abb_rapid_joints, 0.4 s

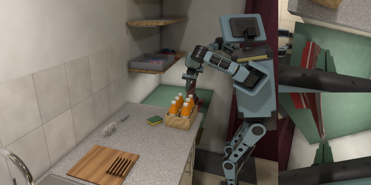R joints 128 42 -125 114 83 -93 -25, 439 -319 1040, 10 -50 -86, 100 6 8, 1. L joints 129 9 -121 98 -76 79 -11, 443 78 1039, 10 31 -95, 100 -2 9, 2. Torso joints 494. Base. Camera 96 1740 1659, 39 -85 -36, -91 -41 -2
T_ROB_R: MoveAbsJ [128.3,42.4,-124.9,114.5,82.8,-92.7,-24.8], vmax, fine, tool0;
T_ROB_R: g_MoveTo 1.0;
T_ROB_L: MoveAbsJ [128.8,8.9,-120.8,98.3,-75.5,79.0,-10.7], vmax, fine, tool0;
T_ROB_L: g_MoveTo 1.9;
Set_torso [494.4];
Set_base [0.0,0.0,0.0];

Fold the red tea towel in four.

T_ROB_R: MoveAbsJ [120.7,39.2,-124.9,105.9,73.8,-86.2,-26.3], vmax, fine, tool0;
T_ROB_R: g_MoveTo 1.3;
T_ROB_L: MoveAbsJ [123.0,6.2,-124.6,89.9,-83.1,74.4,-13.3], vmax, fine, tool0;
T_ROB_L: g_MoveTo 0.0;
